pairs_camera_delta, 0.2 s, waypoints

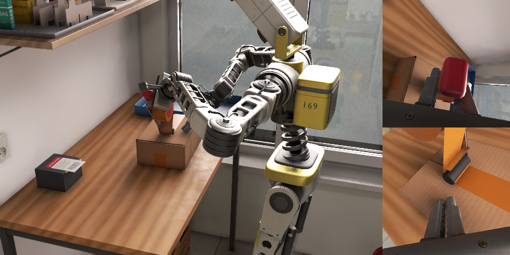R -20 5 1767, -68 73 -10, -51 -37 78, 5. L -134 -92 1553, -48 18 86, 18 -94 29, 22. Base. Camera 873, 0 -91 -42

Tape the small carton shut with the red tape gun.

R: position x=+0 y=+11 z=+7 rotation rx=+0.6 ry=+1.1 rz=-1.5 grip=+3 | L: position x=-8 y=+23 z=-17 rotation rx=+0.4 ry=+0.1 rz=-0.2 grip=-22 | base forward=+0 left=+0 turn_left=+0.0
